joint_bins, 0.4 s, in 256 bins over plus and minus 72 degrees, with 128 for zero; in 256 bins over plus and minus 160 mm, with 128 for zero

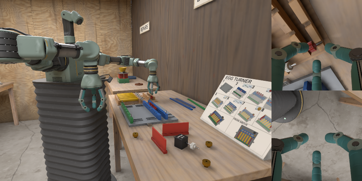R joints 109 67 -106 136 -116 104 -81, 340 -296 164, 0 -1 -100, 43 -90 1, 37, tips 0 -26 146, 23 13 147, -23 13 147. L joints 74 70 -79 94 -128 103 22, 453 466 69, 0 0 -100, 86 51 0, 35, tips 0 25 146, 22 -12 147, -22 -13 147. Torso joints 410. Base. Camera 728 -919 387, -29 93 -21, 96 29 -2

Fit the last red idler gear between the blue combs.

128 128 128 128 128 128 128 65 128 128 128 128 128 128 128 128 128 122 127 128 126 129 120 131 62 128 128 128 128 128 128 128 128 128 128 128 128 128
